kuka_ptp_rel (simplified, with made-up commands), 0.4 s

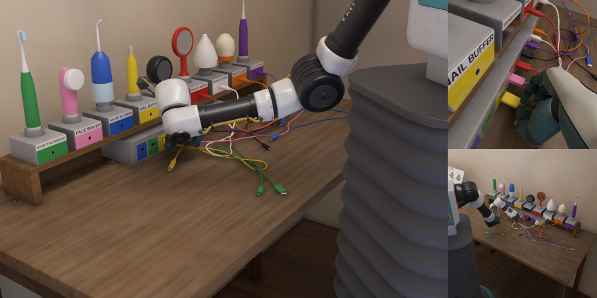R joints 13 24 65 -19 -91 142, 369 -564 17, 26 -31 -91, -77 -64 0, 0, tips 18 37 105, 20 52 107, 6 43 69, -10 40 61, -21 39 55. Torso joints 427. Base. Camera 577 707 533, -24 -90 -38, -97 26 -1

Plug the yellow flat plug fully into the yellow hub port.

PTP_REL {A1 -0.15, A2 0.38, A3 0.08, A4 0.39, A5 0.09, A6 -0.08}
GRIP(0.3)
SET_thumb({thumb_x 0.5, thumb_y 5.1, thumb_z -2.6})
SET_index({index_x 0.4, index_y -3.3, index_z -1.9})
SET_middle({middle_x 0.0, middle_y 0.2, middle_z -4.6})
SET_ring({ring_x 0.2, ring_y 0.8, ring_z -3.0})
SET_little({little_x -1.0, little_y 0.9, little_z -2.5})
